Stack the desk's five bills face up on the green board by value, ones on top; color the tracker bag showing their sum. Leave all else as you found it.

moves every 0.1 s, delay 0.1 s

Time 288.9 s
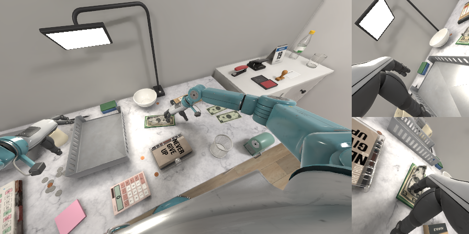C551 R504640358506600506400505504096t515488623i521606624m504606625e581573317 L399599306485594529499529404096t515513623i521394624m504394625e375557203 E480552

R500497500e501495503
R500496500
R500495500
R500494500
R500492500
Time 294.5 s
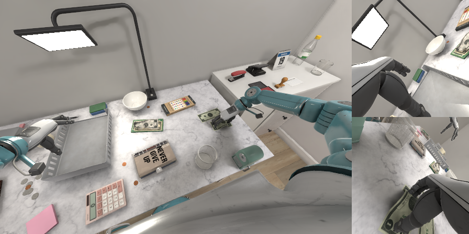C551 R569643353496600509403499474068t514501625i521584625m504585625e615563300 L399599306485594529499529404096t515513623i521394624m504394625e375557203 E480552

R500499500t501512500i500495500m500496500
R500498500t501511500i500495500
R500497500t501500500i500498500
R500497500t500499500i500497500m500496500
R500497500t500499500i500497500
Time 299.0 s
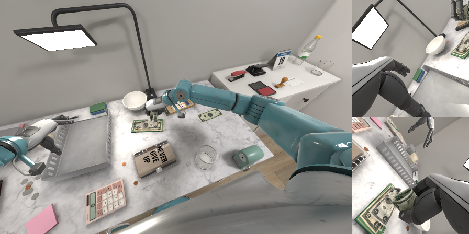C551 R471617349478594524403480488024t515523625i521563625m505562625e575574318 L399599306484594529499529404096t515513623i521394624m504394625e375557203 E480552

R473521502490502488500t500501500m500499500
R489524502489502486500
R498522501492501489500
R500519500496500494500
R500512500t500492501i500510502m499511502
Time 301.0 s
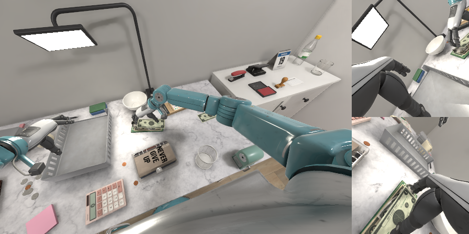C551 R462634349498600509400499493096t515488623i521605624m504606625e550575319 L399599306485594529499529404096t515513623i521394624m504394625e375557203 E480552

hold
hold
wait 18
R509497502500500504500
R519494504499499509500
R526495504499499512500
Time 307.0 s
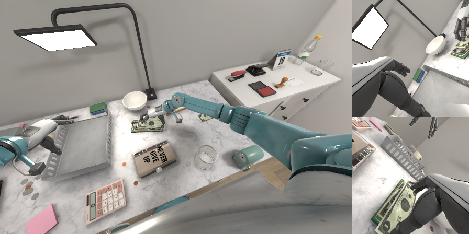C551 R471637351474596507404475491096t515488623i521605624m504606625e565583314 L399599306485595529499529404096t515513623i521394624m504394625e375557203 E480552

R511505500
R506507500
R500507500
R495504500
R492502500
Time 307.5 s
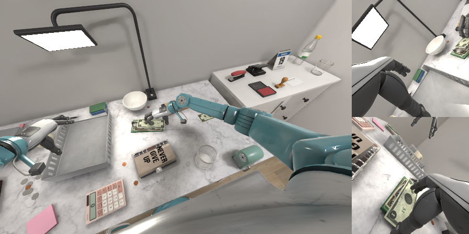C551 R476639351474596507404475491096t515488623i521605624m504606625e568584313 L399599306485594529499529404096t515513623i521394624m504394625e375557203 E480552

R492500500
R493500500
R494498500
R495497499
hold
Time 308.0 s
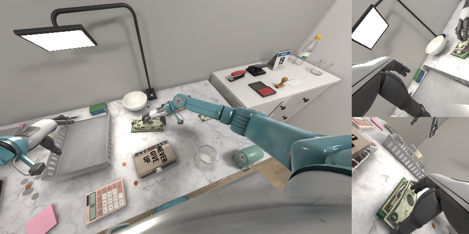C551 R472639351474596507404475491096t515488623i521605624m504606625e565584313 L399599306485594529499529404096t515513623i521394624m504394625e375557203 E480552

hold
hold
hold
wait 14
R503493501
R506485501
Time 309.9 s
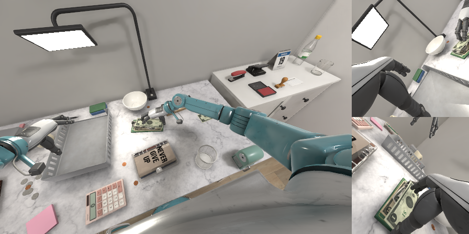C551 R472638351474596507404475491096t515488623i521605624m504606625e565583314 L399599306485595529499529404096t515513623i521394624m504394625e375557203 E480552

R509478501
R513474501
R524473504501499499500
R536475506503497497500e532482504
R546484508504496495500
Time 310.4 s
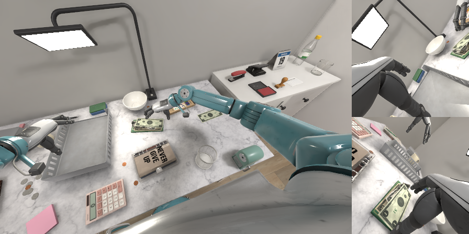C551 R480626352475596508404476489096t515488623i521605624m504606625e573579316 L399599306485594529499529404096t515513623i521394624m504394625e375557203 E480552

R551493510505495494500
R553498511506494494500
R553499510506494494500
R553499510506494493500
R553499511506494493500
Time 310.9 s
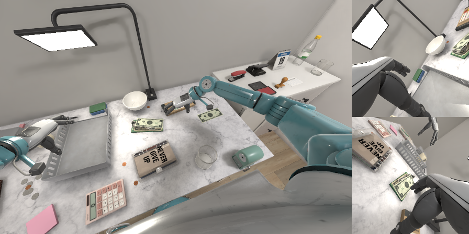C551 R508623358484597517403488478096t515488623i521605624m504606625e591572314 L399599307485594529499529404096t515513623i521394624m504394625e375557203 E480552

R553498511506495493500
R553499511506495494500e525484491
R553499511506494494500
R553499511506494493500
R552499510505495493500
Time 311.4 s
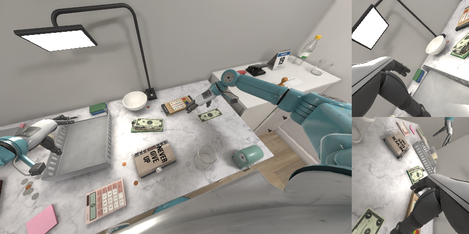C551 R536622364493596527406502467096t515488623i521605624m504606625e605565309 L399599307485594529499529404096t515513623i521394624m504394625e375557203 E480552

R548498509505496494500
R538499507504496495500
R526499505503497497500
R513500503502499498500
hold
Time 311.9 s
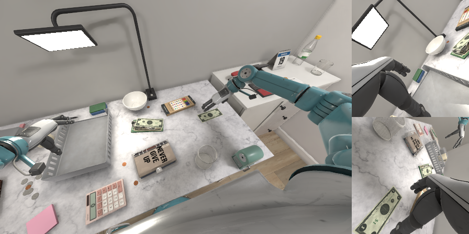C551 R556621368498594534409512461096t515488623i521605624m504606625e612560304 L399599306485594529499529404096t515513623i521394624m504394625e375557203 E480552

hold
hold
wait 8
R500502501499500500500
R500510503494500501500
R501520505489499502500
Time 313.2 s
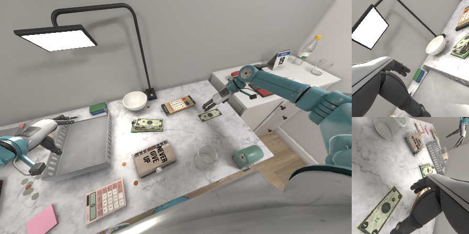C551 R557622369499594534409513462096t515488623i521605624m504606625e612560305 L399599307485594529499529404096t515513623i521394624m504394625e375557203 E480552

R502530507485499502500
R502535508484500502500
R500531506488500502500
R500525504493500500500
R501520502497500499500
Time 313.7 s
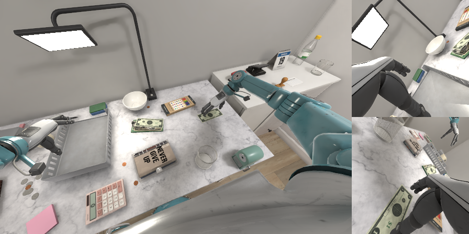C551 R557636371495599511409499459096t515488623i521605624m504606625e595569314 L399599306485595529499529404096t515513623i521394624m504394625e375557203 E480552

R501518501499500500500t500508501i500494501m500497500
R501513500499500500500t500513501i500488501m500492500
R500507500t500516501i500485501m500488500
R500502500t500515501i500488500m500488500
Rt500515501i500488500m500488500
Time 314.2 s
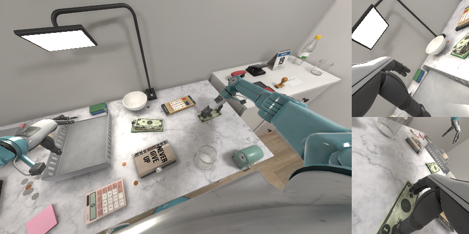C551 R557644372495600507409498459084t515497624i521594625m504598625e586571317 L399599307485594529499529404096t515513623i521394624m504394625e375557203 E480552

R501502500t501514500i500488500m500488500
R500501499t501513500i500489500m500488500
R500501499t501511500i500495500m500490500
R500500499t501504500i500496500m500495500
R500499500t501504500m500497500
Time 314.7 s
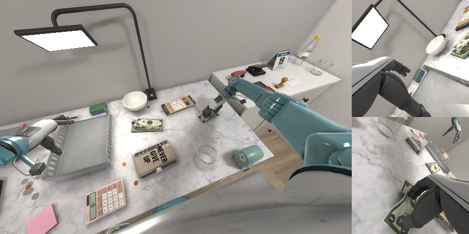C551 R557643372495600507409499459052t515512624i521579625m504580625e586571317 L399599307485595529499529404096t515513623i521394624m504394625e375557203 E480552

R500498500t501500500i500499500m500499500
Rt500501500i500498500m500499500
R501498500t500502500m500498500
R500497500i500498500
R500497500i500498500
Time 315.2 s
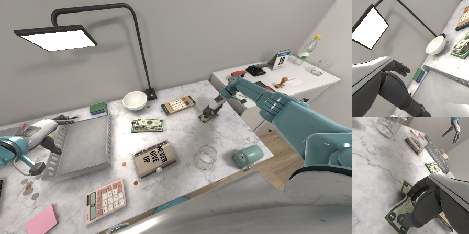C551 R557643371495600507409498459047t515515624i521576625m504577625e587571316 L399599307485594529499529404096t515513623i521394624m504394625e375557203 E480552

R500498500t500502500m500498500
R500498500
R500498500i500499500
R500498500m500499500
Ri500499500
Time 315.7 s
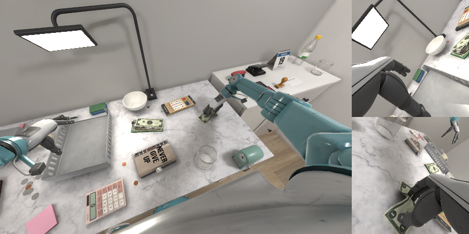C551 R557641371495600507409498459042t515518624i521574625m504574625e588570316 L399599307485594529499529404096t515513623i521394624m504394625e375557203 E480552

R500499500
R500499500
R500497500
R500490500501500500500
R500481500503500499500e521490495
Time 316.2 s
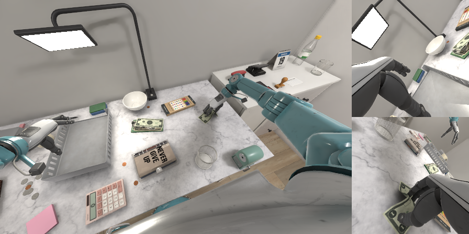C551 R557640371495600507409498459041t515518624i521574625m504574625e590570315 L399599306485595529499529404096t515513623i521394624m504394625e375557203 E480552

R500472499508501499500
R500466497514501498500
R500467496517500498500
R499473497516500498500
R499483498510500499500
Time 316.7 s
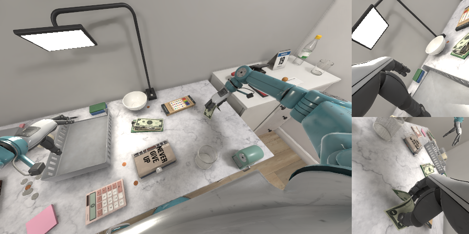C551 R557626371498597525409509461041t515518624i521574625m504574625e606563309 L399599306485594529499529404096t515513623i521394624m504394625e375557203 E480552

R499492499504500500500
hold
hold
hold
hold
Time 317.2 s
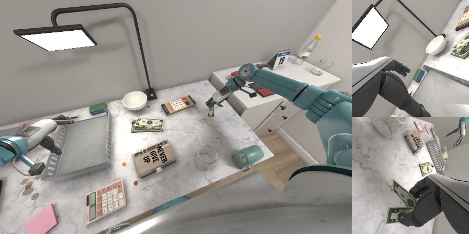C551 R557621371499594534409513462041t515518624i521574625m504574625e611560306 L399599306485595529499529404096t515513623i521394624m504394625e375557203 E480552

hold
hold
hold
hold
hold
